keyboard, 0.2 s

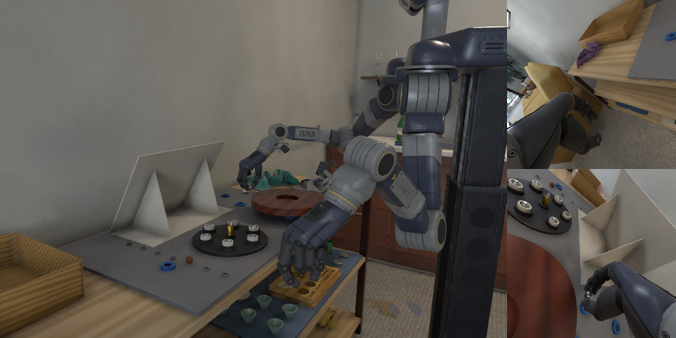R -11 353 1376, -7 99 12, -88 0 -48, 13, tips 15 33 124, 24 60 126, 7 61 125, -10 42 56, -22 42 51. L 92 316 603, 0 100 1, 93 -1 38, 25, tips 14 -26 125, 23 -67 126, 7 -67 126, -9 -40 66, -21 -39 59. Base. Camera 455, 0 20 98, 100 -1 0

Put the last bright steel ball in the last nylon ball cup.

R> a20 s56 k2 l1 x13 thumb -1 -3 1 index 0 2 1 middle 0 2 1 L> a1
